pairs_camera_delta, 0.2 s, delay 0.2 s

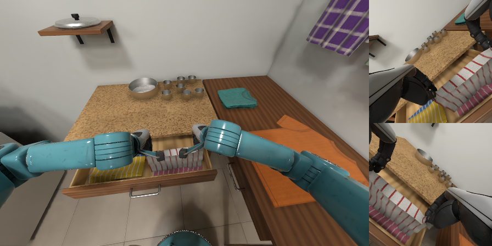R 46 87 495, -4 67 74, -13 -74 66, 0, tips 9 44 122, 18 52 124, 5 57 125. L -133 104 479, 4 66 75, 12 74 -66, 0, tips 14 -46 122, 21 -53 125, 3 -52 124. Base. Head 0 47. Camera 1307, 0 -68 -73

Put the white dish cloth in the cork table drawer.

R: position x=+0 y=+5 z=+9 thumb thumb_x=+10 thumb_y=+25 thumb_z=-13 index index_x=+2 index_y=-16 index_z=-7 middle middle_x=+0 middle_y=-11 middle_z=-5 | L: position x=+0 y=+6 z=+8 thumb thumb_x=+5 thumb_y=-25 thumb_z=-14 index index_x=-2 index_y=+21 index_z=-10 middle middle_x=+1 middle_y=+8 middle_z=-4 | base forward=+0 left=+0 turn_left=+0.0 | head pan=+0.0 tilt=+0.2
